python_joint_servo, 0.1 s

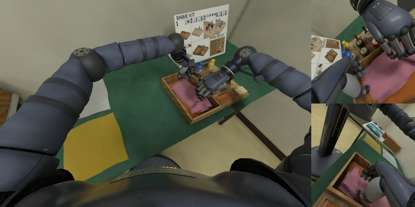R joints 63 64 -66 95 121 -86 -86, 434 -270 74, -5 10 -99, -40 91 11, 34, tips 15 22 124, 21 72 125, 4 71 125, -13 72 122, -27 74 109. L joints 87 -5 -93 61 89 -55 0, 560 -180 85, -4 10 -99, -40 91 11, 30, tips 15 -24 124, 21 -69 125, 4 -69 126, -13 -70 121, -27 -72 110. Torso joints 628. Base. Head -3 57. Camera 120 -4 525, 54 -3 -84, -5 -100 0
right.servo_j([1.096, 1.112, -1.159, 1.666, 2.119, -1.507, -1.497])
right.gripper.move(0.034)
right.move_thumb(0.015, 0.022, 0.124)
right.move_index(0.021, 0.072, 0.125)
right.move_middle(0.004, 0.071, 0.125)
right.move_ring(-0.013, 0.072, 0.122)
right.move_little(-0.027, 0.074, 0.109)
left.servo_j([1.526, -0.084, -1.629, 1.071, 1.556, -0.962, -0.001])
left.gripper.move(0.030)
left.move_thumb(0.015, -0.024, 0.124)
left.move_index(0.021, -0.069, 0.125)
left.move_middle(0.004, -0.069, 0.126)
left.move_ring(-0.013, -0.070, 0.121)
left.move_little(-0.027, -0.072, 0.110)
torso.move(0.628)
base.move(0.000, 0.000, 0.000)
head.move(-0.051, 1.002)

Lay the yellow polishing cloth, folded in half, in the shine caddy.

right.servo_j([1.139, 1.120, -1.144, 1.711, 2.097, -1.531, -1.433])
right.move_middle(0.004, 0.072, 0.125)
right.move_ring(-0.012, 0.071, 0.121)
left.servo_j([1.548, -0.016, -1.606, 1.175, 1.539, -0.945, 0.043])
left.move_thumb(0.015, -0.025, 0.124)
left.move_middle(0.004, -0.070, 0.126)
head.move(-0.053, 0.999)
